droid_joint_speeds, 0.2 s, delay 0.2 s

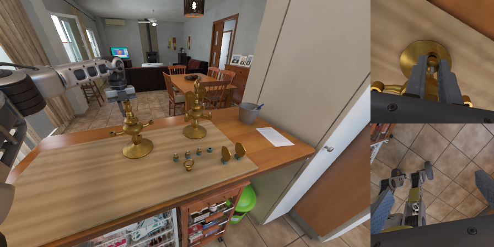R joints 121 72 -96 119 -70 105 -130, 340 -300 217, 0 0 -100, 0 -100 0, 110. L joints 112 54 -111 56 -78 94 55, 516 473 167, 0 0 -100, 82 -57 0, 16. Torso joints 472. Base. Head 20 31. Camera 124 31 429, 80 30 -52, 35 -94 0

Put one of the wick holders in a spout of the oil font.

[0.00, 0.00, 0.00, 0.00, 0.00, 0.00, 0.00, 0.00, -0.04, 0.01, 0.00, 0.02, 0.00, -0.04, 0.01, 1.00, 0.000, 0.000, 0.000, 0.00, 0.00, 0.00]
